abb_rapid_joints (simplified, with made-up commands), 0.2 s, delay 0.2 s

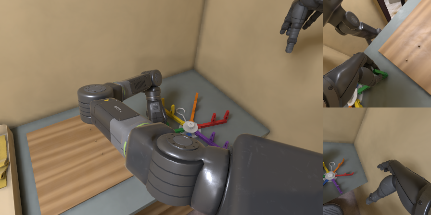R joints 126 9 -83 84 -92 97 -105, 435 45 505, -1 0 -100, 100 0 -1, 96, tips 15 -12 123, 21 106 124, 4 106 125, -13 107 122, -28 104 102. L joints 63 61 -80 75 108 -99 -134, 360 400 55, 0 -1 -100, 83 55 0, 1, tips 15 -34 124, 16 -56 125, 6 -44 69, -10 -40 61, -21 -40 55. Torso joints 388. Base. Camera -176 200 741, 69 21 -69, 33 -94 4
T_ROB_R: MoveAbsJ [126.0,9.3,-82.5,84.1,-91.6,97.3,-105.4], v10, fine, tool0;
T_ROB_R: g_MoveTo 96.0;
T_ROB_R: Set_thumb [14.9,-12.0,123.1];
T_ROB_R: Set_index [21.1,105.6,124.2];
T_ROB_R: Set_middle [3.9,106.3,125.3];
T_ROB_R: Set_ring [-12.5,106.7,121.6];
T_ROB_R: Set_little [-28.2,104.4,102.2];
T_ROB_L: MoveAbsJ [62.7,60.6,-79.7,75.2,107.8,-99.0,-133.6], v10, fine, tool0;
T_ROB_L: g_MoveTo 1.1;
T_ROB_L: Set_thumb [15.4,-33.5,124.0];
T_ROB_L: Set_index [16.3,-55.7,125.1];
T_ROB_L: Set_middle [6.4,-43.6,68.7];
T_ROB_L: Set_ring [-9.8,-40.1,60.9];
T_ROB_L: Set_little [-20.9,-40.1,55.2];
Set_torso [387.8];
Set_base [0.0,0.0,0.0];

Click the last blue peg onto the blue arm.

T_ROB_L: MoveAbsJ [64.2,60.5,-81.9,74.9,108.4,-98.5,-134.2], v50, fine, tool0;
T_ROB_L: g_MoveTo 4.6;
T_ROB_L: Set_thumb [15.3,-30.5,124.0];
T_ROB_L: Set_index [16.0,-58.6,125.3];
T_ROB_L: Set_middle [6.4,-43.6,69.7];
T_ROB_L: Set_ring [-9.8,-39.9,62.1];
T_ROB_L: Set_little [-21.1,-39.8,55.6];
Set_base [-0.1,0.0,0.0];
